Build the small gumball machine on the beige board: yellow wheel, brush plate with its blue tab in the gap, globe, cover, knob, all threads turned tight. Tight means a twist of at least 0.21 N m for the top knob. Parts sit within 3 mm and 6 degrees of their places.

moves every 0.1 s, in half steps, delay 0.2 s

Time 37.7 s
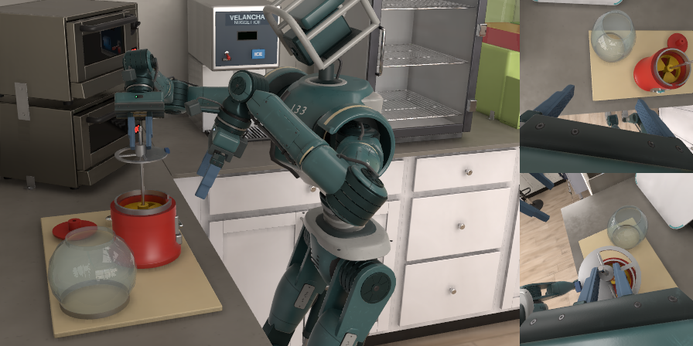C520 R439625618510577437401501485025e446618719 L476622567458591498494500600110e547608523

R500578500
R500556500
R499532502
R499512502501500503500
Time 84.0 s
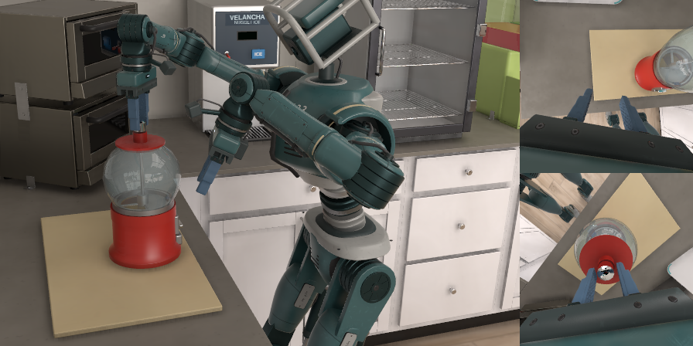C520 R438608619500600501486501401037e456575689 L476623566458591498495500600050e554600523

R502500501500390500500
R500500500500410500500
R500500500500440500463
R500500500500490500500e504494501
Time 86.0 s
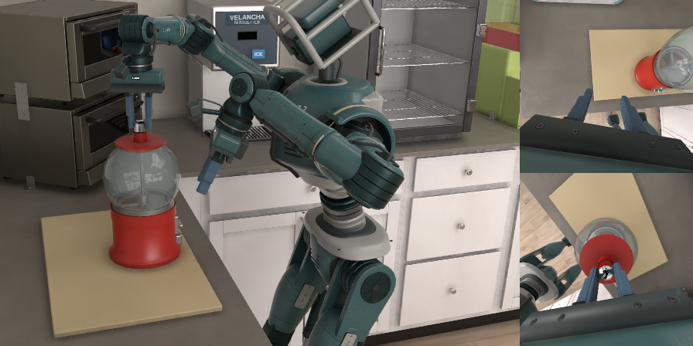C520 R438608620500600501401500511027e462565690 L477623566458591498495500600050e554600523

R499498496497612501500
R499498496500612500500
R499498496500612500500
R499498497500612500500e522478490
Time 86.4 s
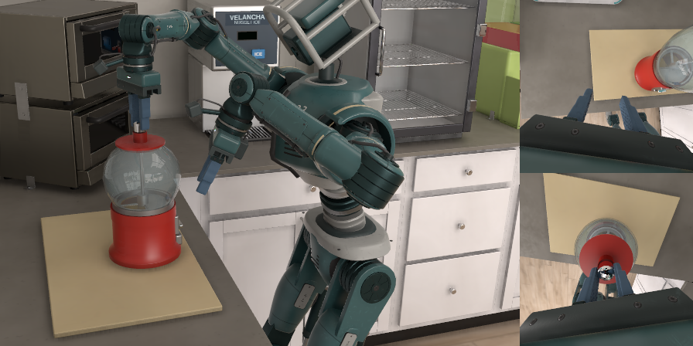C520 R439608620500600501442499582027e466561689 L477623566458591498495500600050e554600523

R499498497499612502500
R499500497499612502500
R499500497500612500500
R499500497500612500500e511492491
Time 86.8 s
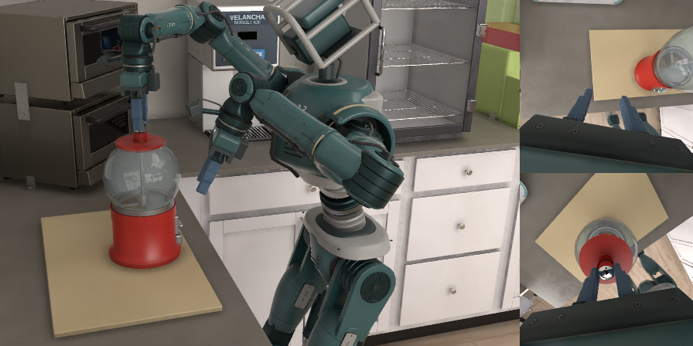C520 R439608620500600501523499597027e470557688 L477623566458591498495500600050e554600523

R499500497500608500500e503498497
R499498497500590500500e500502500
R499498497500564500500
R501498498500534500500
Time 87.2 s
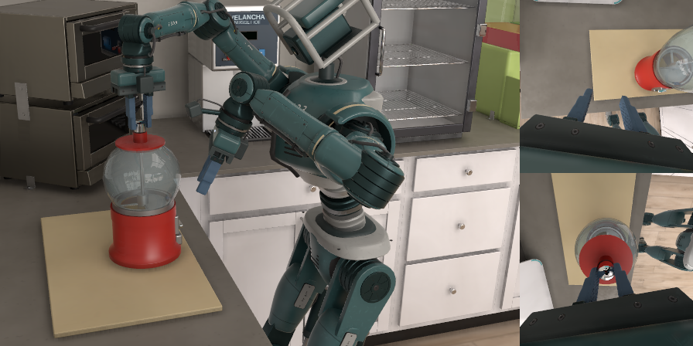C520 R438608620500600501588500548027e473555686 L477623566458591498495500600050e554600523

hold
hold
hold
R501498498500476500510
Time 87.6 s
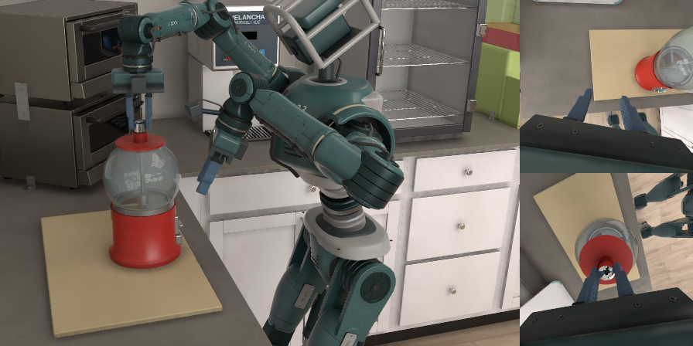C520 R438608620500600501598500520027e473555686 L476623566458591498495500600050e554600523

R501498498500450500500
R500500500500422500500
R497502501500400500500
R497500501500390500500
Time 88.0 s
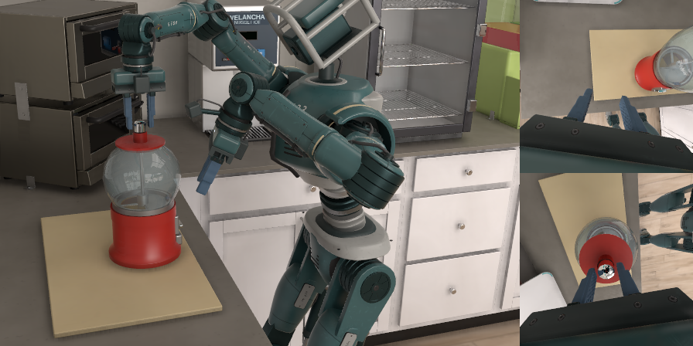C520 R439608619500600501590500544037e472556686 L477623566458591498495500600050e554600523

R500500500500388500500
R500500500500388500500
R500500500500388500500e485514506
R499500502500388500500
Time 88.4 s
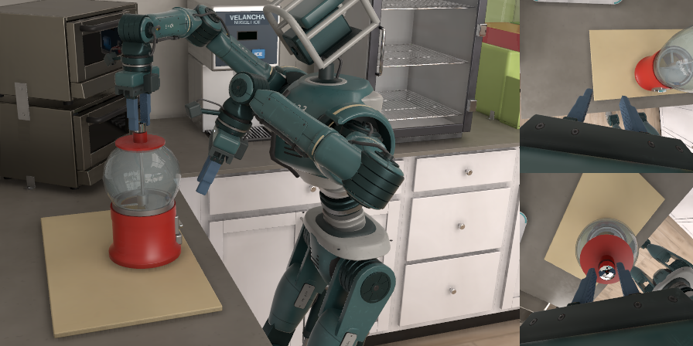C520 R438608619500600501529499596037e467560688 L476623566458591498495500600050e554600523

R500500500500388500500
R500502500500388500500
R500500500500388500500
R500500500500388500500
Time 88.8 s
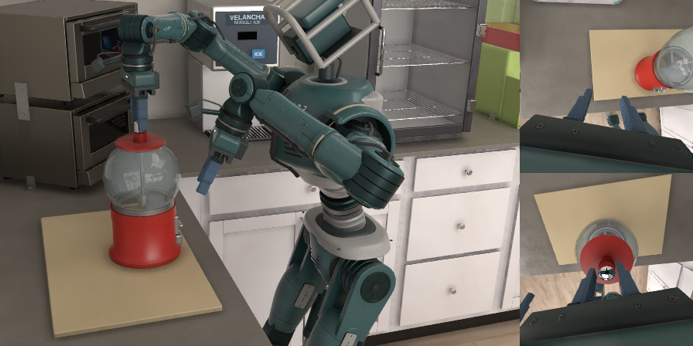C520 R438608619500600501447499585037e463564689 L476623566458591498495500600050e554600523

R500500500500388500500e491514501
R499500502499388502500
R500500500500388500500
R500500500500388500500
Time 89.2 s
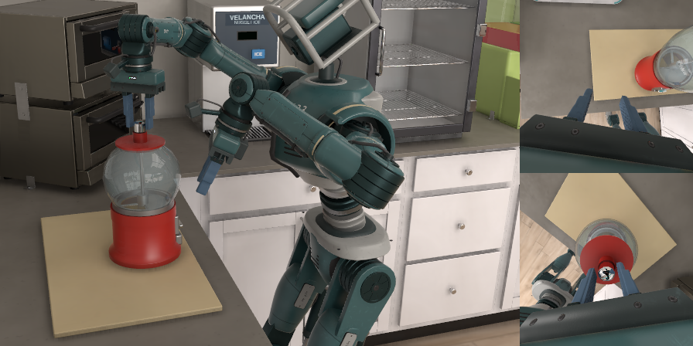C520 R438608619500600501401500516037e461567690 L476623566458591498495500600050e554600523

R500502500500388500500
R500502500500388500500
R500500500500388500500e494510498
R500500500500388500500
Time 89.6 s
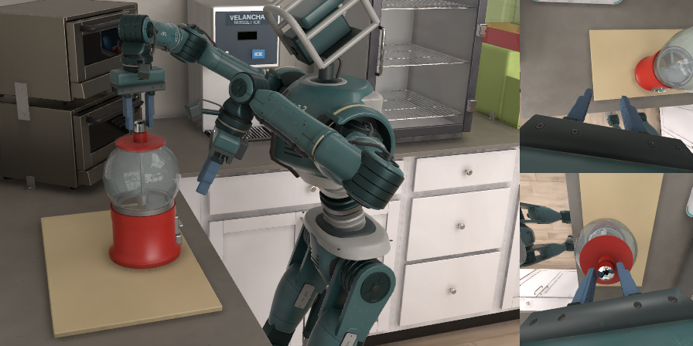C520 R438608619500600500423500437037e458571690 L476623566458591498495500600050e554600523

R500500500500388500500
R500500500500388500500
R500500500500388500500e503496499
R500502500500388500500
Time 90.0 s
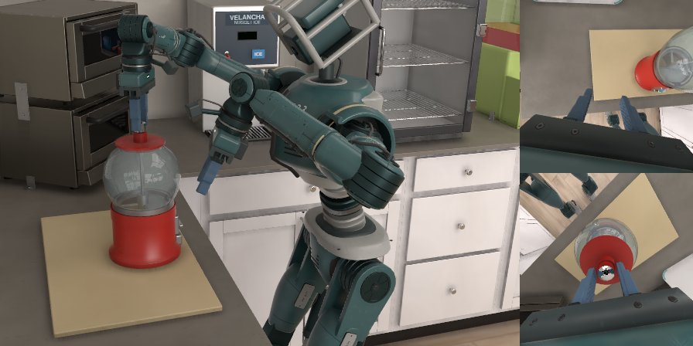C520 R438608619500600500496500400037e456574689 L476623566458591498495500600050e554600523

R500500500499390502500
R500500500500410500500
R500500500502440501463
R500500500500490500500
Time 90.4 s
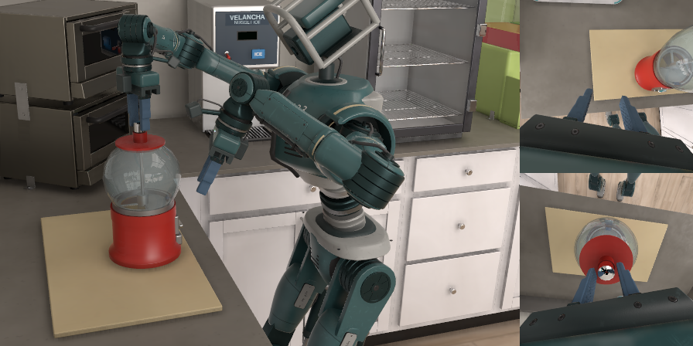C520 R438608619500600500571500429037e456575689 L477623566458591498495500600050e554600523

R500500500500538500500
R500500500500578500500e508486503
R500500500500602500500
R500500500500610500500
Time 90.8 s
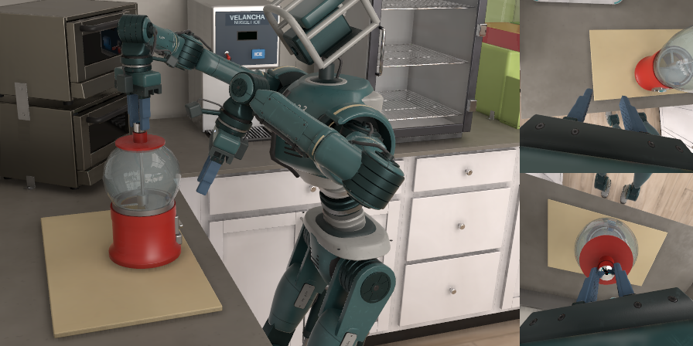C520 R438608619500600501568500426027e456576689 L477623566458591498495500600050e554600523

R500500500500612500500
R500500500500612500500
R501500498500612500500e510480501
R501500498500612500500
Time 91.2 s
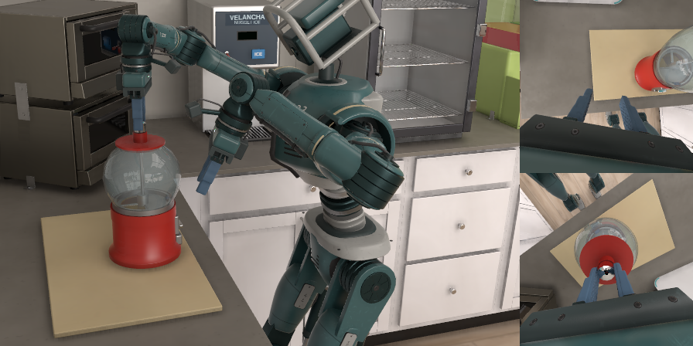C520 R438608619500600501481501402027e457572690 L476623566458591498495500600050e554600523

R501500498500612500500
R501500498500612500500
R499500497500612500500e513480498
R499500497500612500500
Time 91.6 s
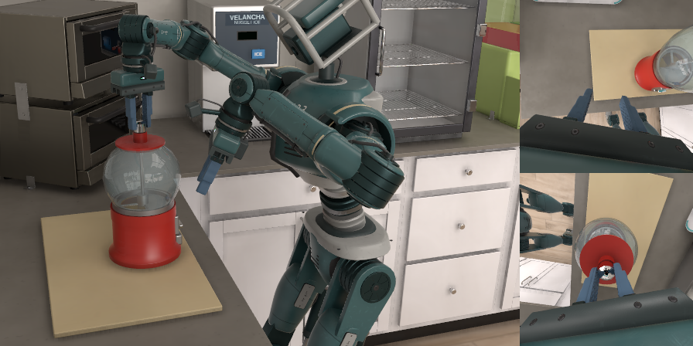C520 R438608620500600500420500441027e459569690 L476623566458591498495500600050e554600523

R499500496500612500500
R499500496500612500500
R499500496498612499500e518480497
R499500496498612499500
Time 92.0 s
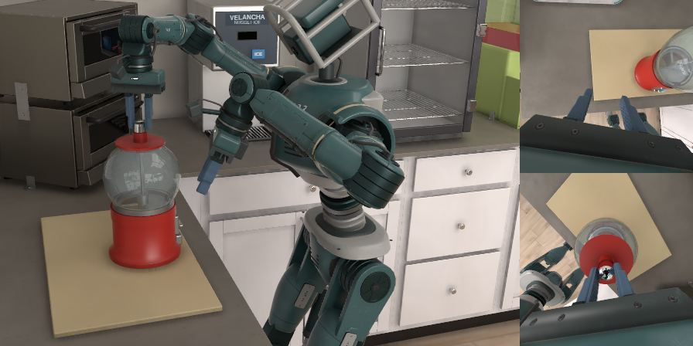C520 R439608620500600501402500521027e462565690 L477623566458591498495500600050e554600523

R499500496500612500500
R499498496500612500500
R499498497500612500500
R499500497499612502500e523478493
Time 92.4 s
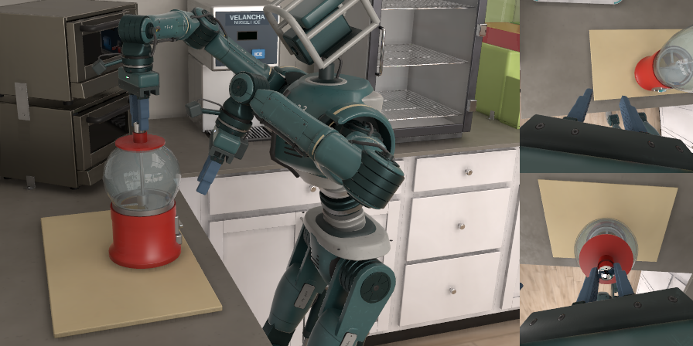C520 R439609620500600501451499587027e465562689 L477623566458591498495500600050e554600523

R499500497499612502500
R499500497500612500500
R499500497500612500500
R499500497500612500500e513490492
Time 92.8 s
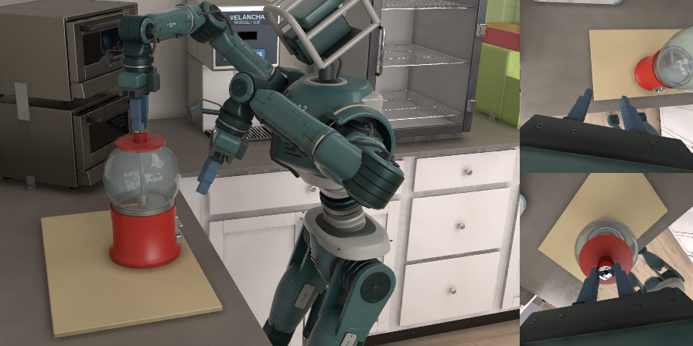C520 R439609620500600501533499594027e470558688 L477623566458591498495500600050e554600523

R499500497500610500500
R499498497500590500500e501500498
R499498497500564500500
R501498498500534500500
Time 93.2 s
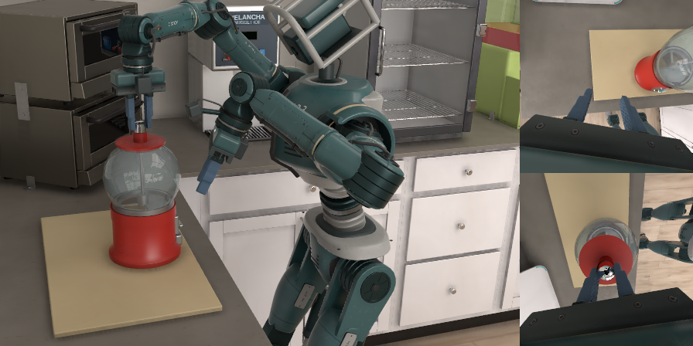C520 R438609620500600501592500540027e473555686 L477623566458591498495500600050e554600523

hold
hold
R501498498500478500510
R501498498500450500500
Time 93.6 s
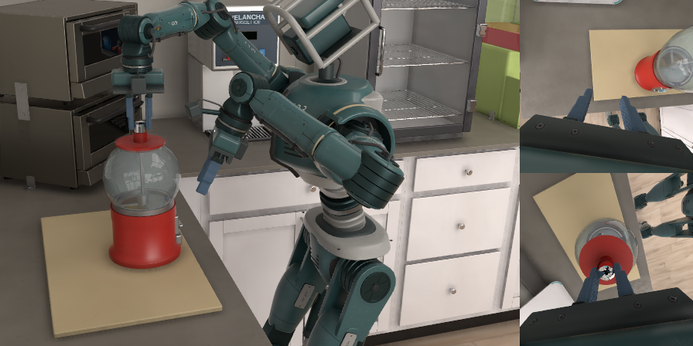C520 R438609620500600501598500519027e473555686 L476623566458591498495500600050e554600523

R501498498498422499500
R497502501500402500500
R497502501500392500500
R500500500500390500500
